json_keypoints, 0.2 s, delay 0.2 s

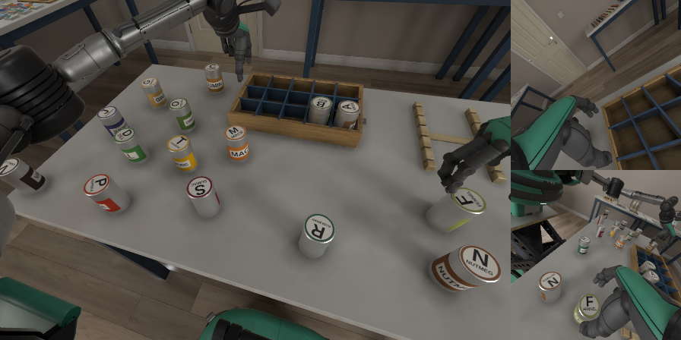R 431 -245 934, -28 0 -96, -1 100 1, 74, tips 15 2 124, 24 91 126, 6 92 125, -10 41 66, -21 39 60. L 704 243 934, 1 0 -100, -99 -16 -1, 74, tips 15 -2 124, 24 -91 126, 7 -91 125, -10 -40 66, -21 -39 60. Base. Head 17 43. Camera 152 24 1244, 57 21 -79, 29 -96 -5
{"right": {"points": [464.3, -245.7, 1048.8, 431.3, -292.3, 933.3, 430.2, -198.4, 933.9], "thumb": [15.1, 2.3, 124.4], "index": [23.8, 90.9, 125.6], "middle": [6.4, 91.5, 125.4], "ring": [-9.9, 40.7, 66.0], "little": [-21.4, 39.2, 59.6]}, "left": {"points": [701.9, 242.6, 1053.7, 657.2, 235.6, 933.0, 749.8, 250.8, 934.3], "thumb": [14.9, -2.3, 124.5], "index": [24.0, -91.4, 125.8], "middle": [6.6, -90.9, 125.4], "ring": [-10.1, -40.3, 65.8], "little": [-21.1, -38.8, 59.6]}, "base": [0.0, 0.0, 0.000], "head": [0.298, 0.751]}

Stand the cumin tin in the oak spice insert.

{"right": {"points": [464.4, -245.7, 1048.8, 431.4, -292.7, 933.3, 430.3, -198.2, 933.9], "thumb": [15.3, 1.7, 124.3], "index": [23.8, 91.1, 125.6], "middle": [6.4, 91.2, 125.5], "ring": [-9.9, 40.6, 66.1], "little": [-21.2, 39.3, 59.7]}, "left": {"points": [734.0, 335.4, 1052.9, 692.2, 315.7, 932.5, 777.2, 357.0, 933.3], "thumb": [15.0, -2.4, 124.5], "index": [24.0, -91.6, 125.8], "middle": [6.6, -91.1, 125.4], "ring": [-10.3, -40.3, 65.4], "little": [-21.6, -38.6, 59.9]}, "base": [-0.1, 0.0, 0.000], "head": [0.296, 0.748]}
